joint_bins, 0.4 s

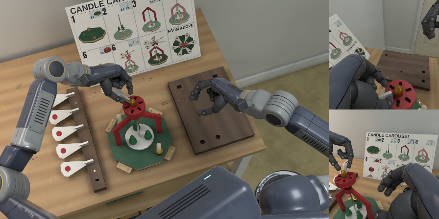R joints 88 82 -85 126 87 -39 49, 431 -163 265, 10 67 -74, 99 0 14, 29, tips 15 25 124, 24 69 125, 6 69 125, -10 40 66, -21 39 59. L joints 26 82 -74 62 118 -75 -15, 537 15 242, -45 -32 -83, -55 84 -3, 9, tips 14 -30 124, 15 -63 125, 6 -44 74, -10 -41 66, -21 -39 60. Torso joints 641. Base. Camera -37 88 1307, 42 -14 -90, -32 -95 -1

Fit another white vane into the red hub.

128 127 127 128 127 128 128 79 128 128 128 128 128 128 128 128 128 128 128 128 128 128 128 176 133 124 175 124 148 168 22 129 127 128 128 128 128 128 128 128 128 128 128 128 128 128 129 128 128 128
